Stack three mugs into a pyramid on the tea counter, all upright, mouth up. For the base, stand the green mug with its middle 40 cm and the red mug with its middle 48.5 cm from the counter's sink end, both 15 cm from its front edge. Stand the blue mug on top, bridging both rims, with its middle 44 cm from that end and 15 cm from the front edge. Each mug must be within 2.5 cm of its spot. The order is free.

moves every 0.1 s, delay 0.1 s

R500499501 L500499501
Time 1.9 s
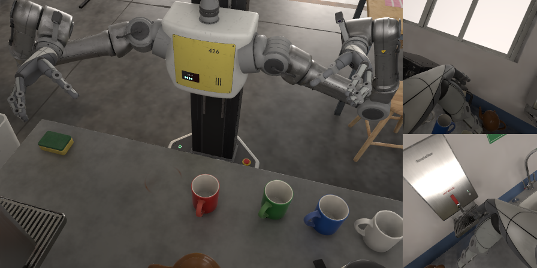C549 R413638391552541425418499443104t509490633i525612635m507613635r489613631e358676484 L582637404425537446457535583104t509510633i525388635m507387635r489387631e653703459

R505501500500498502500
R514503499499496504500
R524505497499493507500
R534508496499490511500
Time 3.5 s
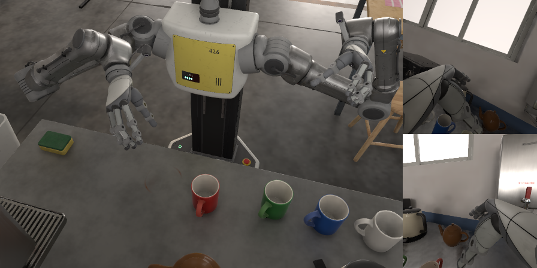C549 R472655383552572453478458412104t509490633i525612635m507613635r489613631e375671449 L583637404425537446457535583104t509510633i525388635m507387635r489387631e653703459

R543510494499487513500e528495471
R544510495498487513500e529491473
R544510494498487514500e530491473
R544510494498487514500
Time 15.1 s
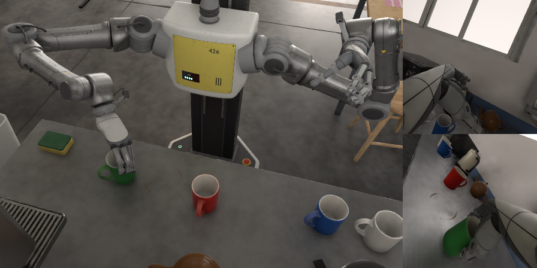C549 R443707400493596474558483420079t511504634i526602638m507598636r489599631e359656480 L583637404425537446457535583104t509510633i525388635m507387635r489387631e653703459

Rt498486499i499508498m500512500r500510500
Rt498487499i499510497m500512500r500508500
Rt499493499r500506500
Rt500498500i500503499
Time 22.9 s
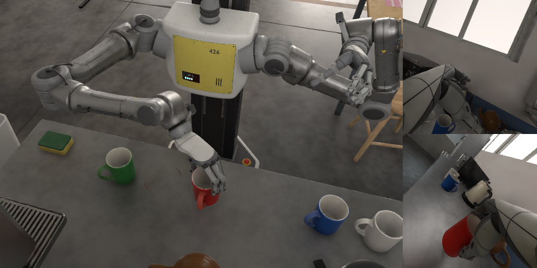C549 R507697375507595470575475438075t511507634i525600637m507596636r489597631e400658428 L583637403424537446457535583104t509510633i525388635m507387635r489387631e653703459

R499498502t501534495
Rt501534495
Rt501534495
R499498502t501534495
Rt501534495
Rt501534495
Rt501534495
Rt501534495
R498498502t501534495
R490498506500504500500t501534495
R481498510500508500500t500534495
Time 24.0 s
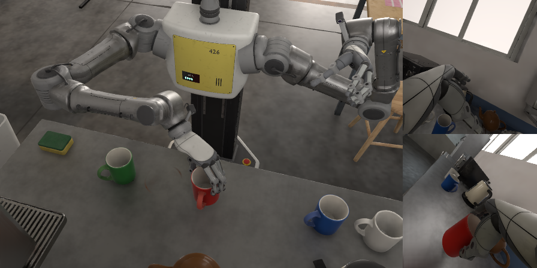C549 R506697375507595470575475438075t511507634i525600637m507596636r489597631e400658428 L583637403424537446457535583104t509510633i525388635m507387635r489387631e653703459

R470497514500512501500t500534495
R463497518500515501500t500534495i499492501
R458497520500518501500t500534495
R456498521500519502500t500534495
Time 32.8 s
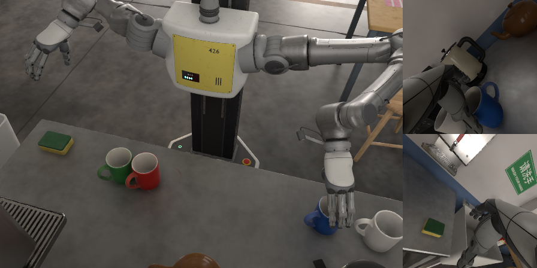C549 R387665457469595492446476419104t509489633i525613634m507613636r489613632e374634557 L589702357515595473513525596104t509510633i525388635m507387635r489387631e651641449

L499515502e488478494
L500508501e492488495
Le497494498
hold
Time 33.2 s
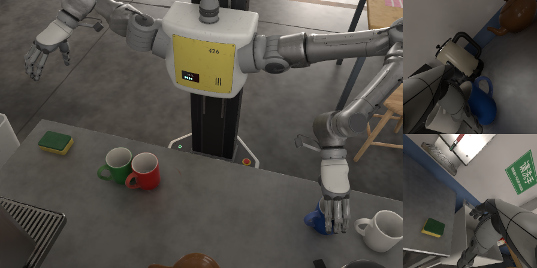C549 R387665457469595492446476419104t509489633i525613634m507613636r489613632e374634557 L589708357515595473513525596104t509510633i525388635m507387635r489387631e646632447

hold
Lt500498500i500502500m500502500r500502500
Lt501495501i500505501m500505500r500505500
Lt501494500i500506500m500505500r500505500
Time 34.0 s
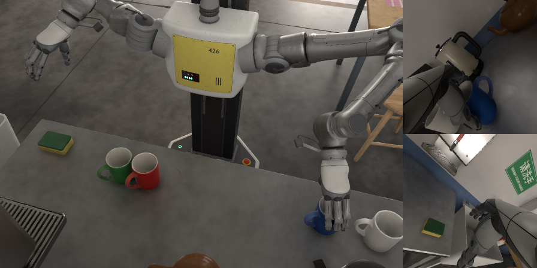C549 R387665457469595492446476419104t509489633i525613634m507613636r489613632e374634557 L589708357515595473513525596090t510502634i525396636m506396635r489395631e646632447

Lt501495500i500504500m500505500r500505500
Lt501495500i500505500m500505500r500505500
Lt500499500i500505500m500505500r500505500
L500499501i500505500m500505500r500505500
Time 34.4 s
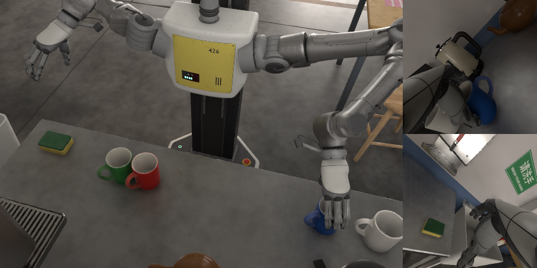C549 R387665457469595492446476419104t509489633i525613634m507613636r489613632e374634557 L589708357515595473513525596078t511496634i525403635m506402635r489402631e646632447

Li500505500m501500500r500505500
Li500501500m500499500r500505500
Lt501485500i500506500m500504500
Lt502471499i499513500m500508500
Lt503461496i499519499m500511499r500505500
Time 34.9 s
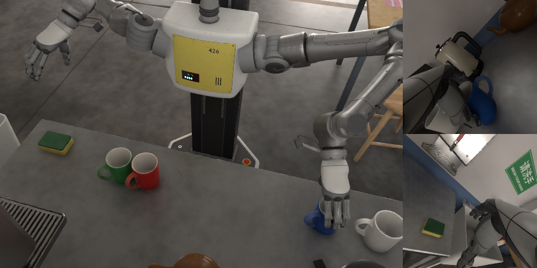C549 R387665457469595492446476419104t509489633i525613634m507613636r489613632e374634557 L589708357515595473513525596076t511496634i525406635m507403635r489407631e646632447

Lt502463496
Lt502463494i498520498m500512498r500506500
L500498501t502463494
L501492501t502463494i498519498
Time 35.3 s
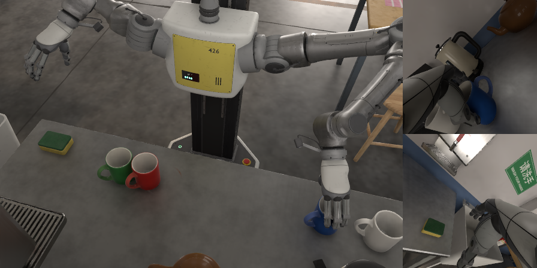C549 R387665457469595492446476419104t509489633i525613634m507613636r489613632e374634557 L589708357515595474513525596072t511494634i525408636m507404635r488407631e646631447

L501484501t502463495
L500478501t502463495
L500475501t502463494
L500478501t502462494
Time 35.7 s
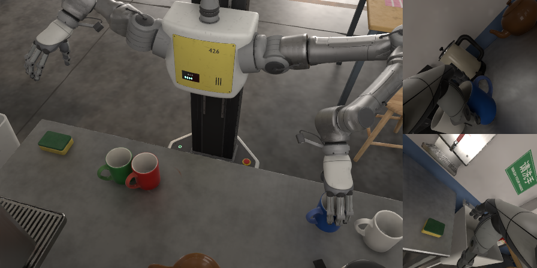C549 R387665457469595492446476419104t509489633i525613634m507613636r489613632e374634557 L589702357515595473512525596072t511494634i525408635m507404635r488407631e650639449

L500484502t502462494
L500491502t502463494
Lt502463494
Lt502463494
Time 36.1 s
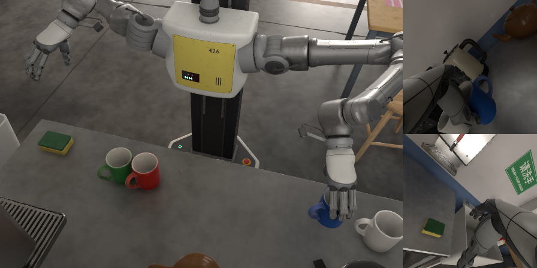C549 R387665457469595492446476419104t509489633i525613634m507613636r489613632e374634557 L590697357515595473512525596072t511494634i525408635m507404635r488407631e652644450

Lt502463494
Lt502463494e501504499
Lt502463495
Lt502463495e502510498
Lt502463494r501505500e503514498
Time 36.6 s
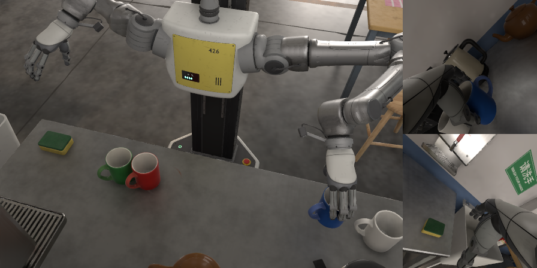C549 R387665457469595492446476419104t509489633i525613634m507613636r489613632e374634557 L590697357515595473513525596072t511494634i525408635m507404635r488407631e653646450

L494497502499501500500t502462494e501508496
L485496505500504500500t502463494e498496495
L474494509500507500500t502463494e495492491
L466492512500509500500t502463494e497508485
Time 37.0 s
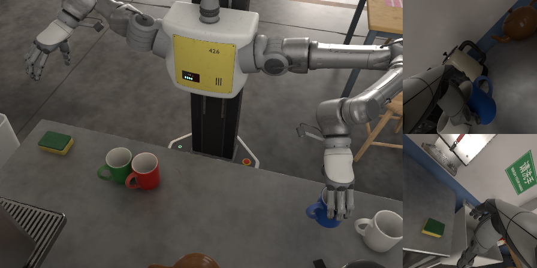C549 R387665457469595492446476419104t509489633i525613634m507613636r489613632e374634557 L587697357514595473515525596072t511494634i525408635m507404635r489407631e653648449

L460491514500511500500t502463494
L454491515500513501500t501463495
L449491516500514501500t501463495
L447490517500514500500t501463495
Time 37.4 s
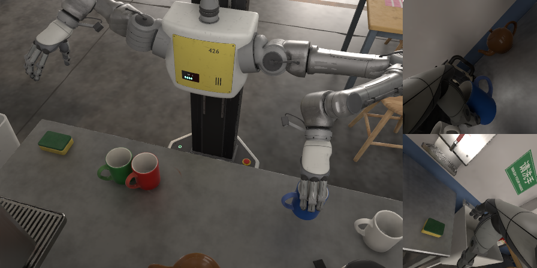C549 R387665457469595492446476419104t509489633i525613634m507613636r489613632e374634557 L571694363510595471529525592072t511494634i525408635m507404635r489407631e651656440

L447489517500514500500t501463494
L448489516501514500500t501462494
L448489516501514500500t501462494m500511499
L448490517500514501500t501463494e464517457
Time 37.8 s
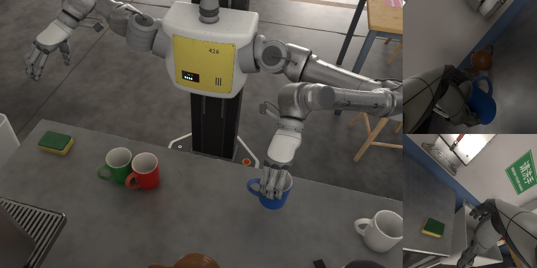C549 R387665457469595492446476419104t509489633i525613634m507613636r489613632e374634557 L548690369504595470547525585072t511494634i525408635m507404635r489407631e641668421

L448490517500514501500t501463494e461514459
L449490517500514501500t501463495e458510462
L449489517500514501500t501463495e455505465
L448490517500515500500t501463495e454504467
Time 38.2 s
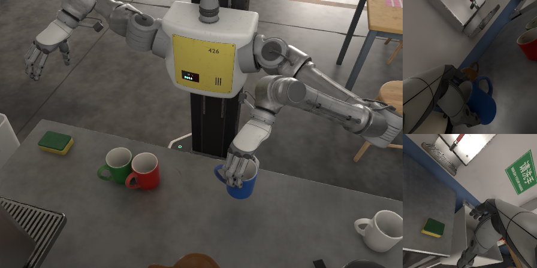C549 R387665457469595492446476419104t509489633i525613634m507613636r489613632e374634557 L526687375498595470563524574072t511494634i525408635m507404635r489407631e625673403

L448489516501515500500t501463494e453501470
L449490516501514501500t501463494e450503474
L450489516500514501500t501463494
L449490516500514501500t501463495
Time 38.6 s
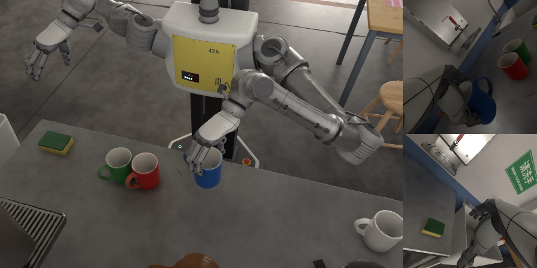C549 R387666457469595492446476419104t509489633i525613634m507613636r489613632e374634557 L503683382493596472577523559072t511494634i525408635m507404635r489407631e604674390

L449490516500514501500t501463495
L449490516500514501500t501463494
L450489516500513501500t501463494e451499490
L450490516501511501500t501463494e451500492
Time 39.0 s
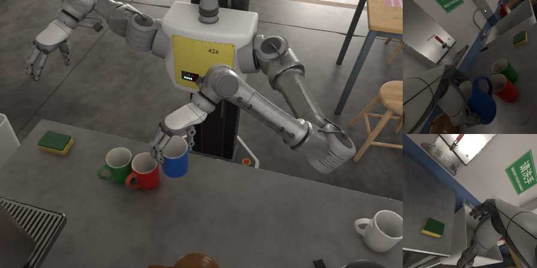C549 R387665457469595492446476419104t509489633i525613634m507613636r489613632e374634557 L481680388487596474588523542072t511494634i525408635m507404635r489407631e583672383

L450492516501509502500t501463494e452500495
L453495515500506502500t501463494
L459498513499503501500t501463495
L472503509t501463495
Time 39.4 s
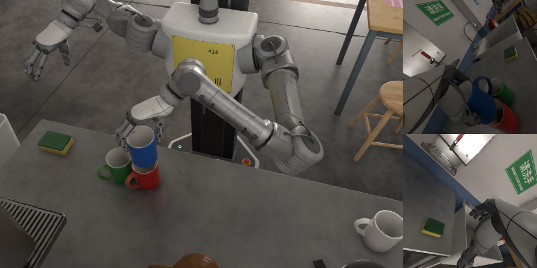C549 R386666457469595492446476419104t509489633i525613634m507613636r489613632e374635557 L459677395484596477592523531072t511494634i525408635m507404635r489407631e562670381

L484506505t501463494
L495504502t501463494
Lt501463494
L502499500t501463494
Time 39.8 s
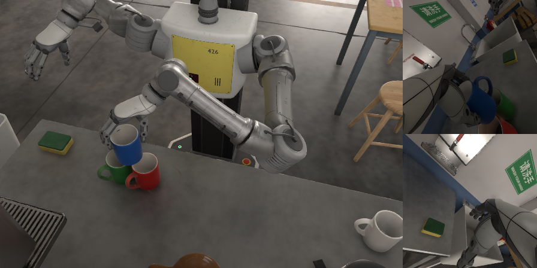C549 R387666457469595492446476419104t509489633i525613634m507613636r489613632e374634557 L450679397484596477593523530072t511494634i525408635m507404635r489407631e554670381

Lt501463494
Lt501463494r501505499
Lt501463494
Lt501463494
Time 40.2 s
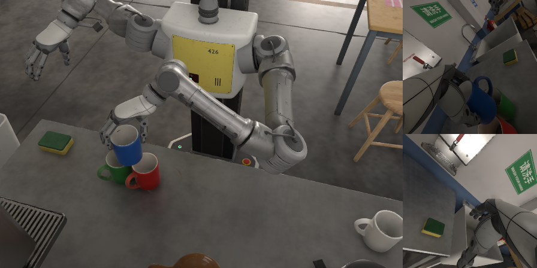C549 R387665457469595492446476419104t509489633i525613634m507613636r489613632e374634557 L450679397483596477593523530072t511494634i525408635m507404635r489407631e554670381

L503498500t501463494r501506500
Lt501463494
L502498501t501463494
Lt501463494
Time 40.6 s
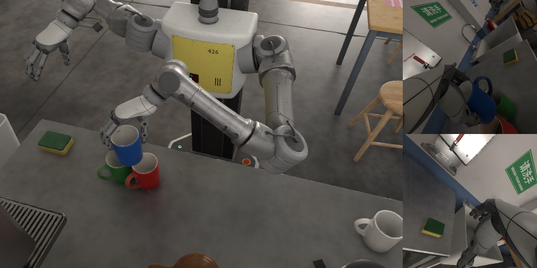C549 R387665457469595492446476419104t509489633i525613634m507613636r489613632e374634557 L451679397483596477593524530072t511494634i525408635m507404635r489407631e555670381

Lt501463494
L502502501t501463494
L502507501t501463494
L502511502500500501500t501463494
L502510502t501463494e501512501
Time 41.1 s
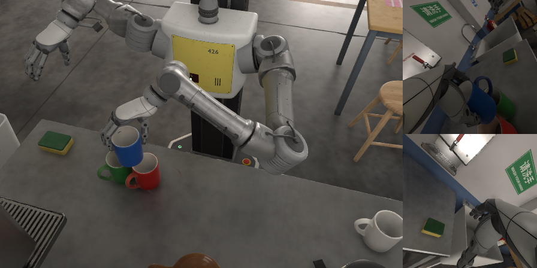C549 R387666457469595492446476419104t509489633i525613634m507613636r489613632e374634557 L451681397483596476593523530072t511494634i525408635m507404635r489407631e555671381

L502507501t501463494
Lt501463494
Lt501463494
Lt501463494
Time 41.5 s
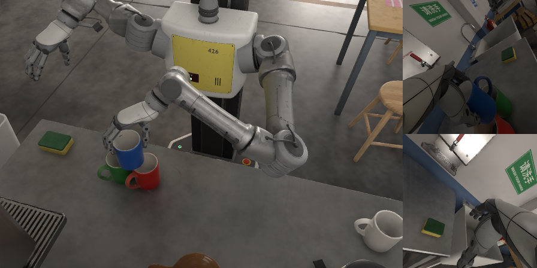C549 R387665457469595492446476419104t509489633i525613634m507613636r489613632e374634557 L451685397483596477592524530072t511494634i525408635m507404635r489407631e556675381

L502499501t500465495i498518498m500510499r501505500
L502500501t500483500i499509500m500505500r500503500
Lt500501500i500500501m500500501r500501500
Li500499500m500499500r500499500
hold
Lt500499500i500499500m500499500r500499500
Lt500501500i500499500m500499500r500498500
Lt499505500i500495500m500495500r500494500
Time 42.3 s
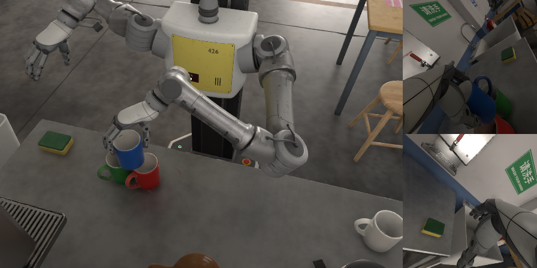C549 R387665457469595492446476419104t509489633i525613634m507613636r489613632e374634557 L451685397483596477592524530077t511496634i526405636m507402636r489405631e556675381

Lt499508500i499492500m500492500r500491500
Lt499508500i499490500m500490500r500490500
Lt499507500i499490500m500490500r500490500
Lt499506499r500492500
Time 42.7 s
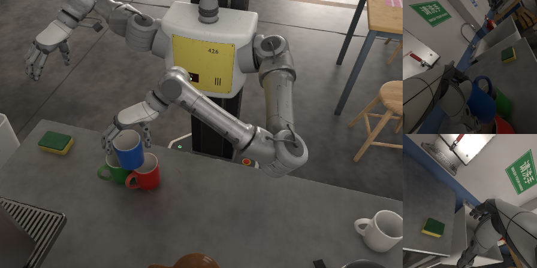C549 R387665457469595492446476419104t509489633i525613634m507613636r489613632e374634557 L451685397483596477592524530096t509505634i525395636m507392636r489394631e556675381

Li500495499r500494500
hold
hold
Lm499500500
hold
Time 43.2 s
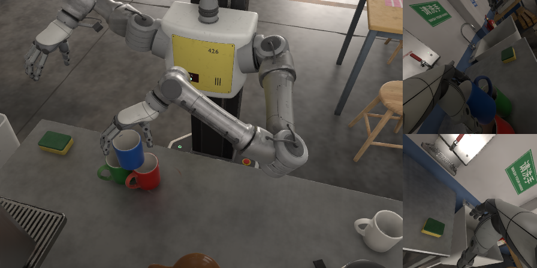C549 R387665457469595492446476419104t509489633i525613634m507613636r489613632e374634557 L451685397483596477592524530104t509510633i525388635m506387636r489387631e556675381

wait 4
L501492501
L501483501
L501471501
L502462501
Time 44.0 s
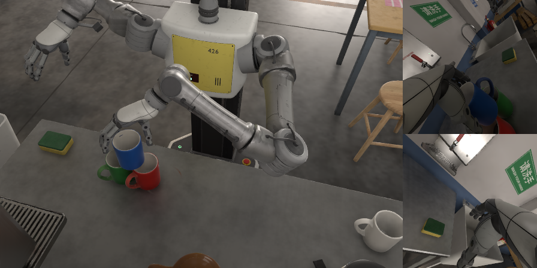C549 R387665457469595492446476419104t509489633i525613634m507613636r489613632e374634557 L451682397482596477592524530104t509510633i525388635m506387636r489387631e555672381

L506459504e494475500
Re498501497 L511462508e498478501
L521470515e506482500
L532478522
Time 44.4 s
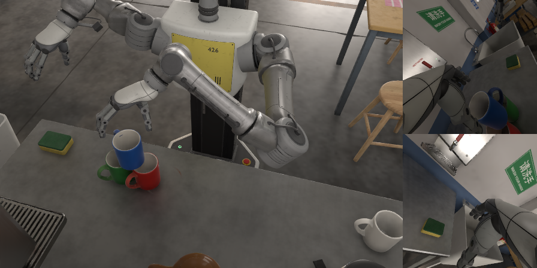C549 R387665457469595492446476419104t509489633i525613634m507613636r489613632e374633557 L453666399482596477592524530104t509510633i525388635m506387636r489387631e554662381

L539483527
L543490530
L542493530
L538495527e515493501
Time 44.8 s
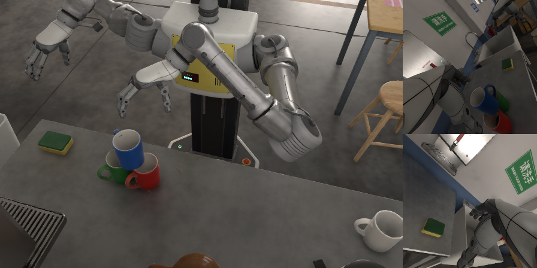C549 R387665457469595492446476419104t509489633i525613634m507613636r489613632e373635557 L467659409482595476592525530104t509510633i525388635m506387636r489387631e561656381

L530496522
L522498516
L514499510
hold
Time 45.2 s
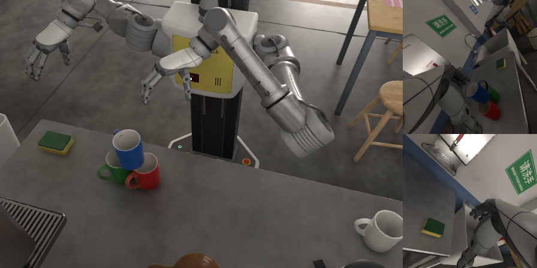C549 R387665457469595492446476419104t509489633i525613634m507613636r489613632e373635557 L480657418482595476592525530104t509510633i525388635m506387636r489387631e567653382

hold
hold
hold
L502499501
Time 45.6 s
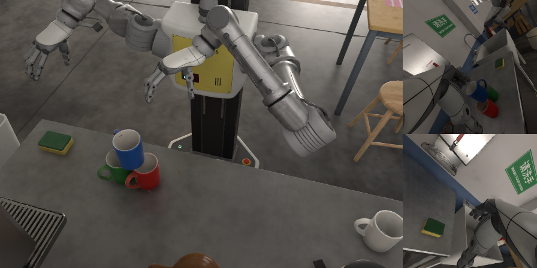C549 R387666457469595492446476419104t509489633i525613634m507613636r489613632e373635557 L481658419482596477592524530104t509510633i525388635m506387636r489387631e567652382

hold
hold
hold
hold
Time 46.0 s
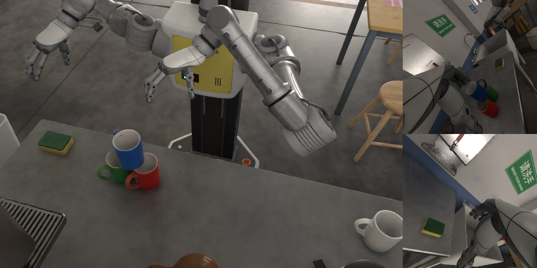C549 R387665457469595492446476419104t509489633i525613634m507613636r489613632e373635557 L481657419482596477592524530104t509510633i525388635m506387636r489387631e567652382

hold
hold
hold
hold
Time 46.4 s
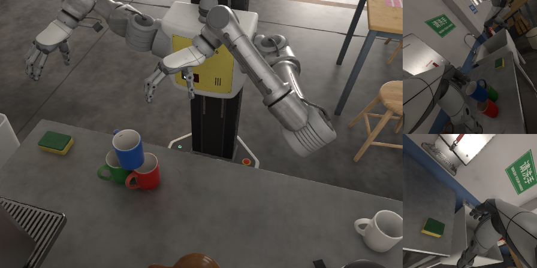C549 R387665457469595492446476419104t509489633i525613634m507613636r489613632e373635557 L481657419482596477592524530104t509510633i525388635m506387636r489387631e567652382

done
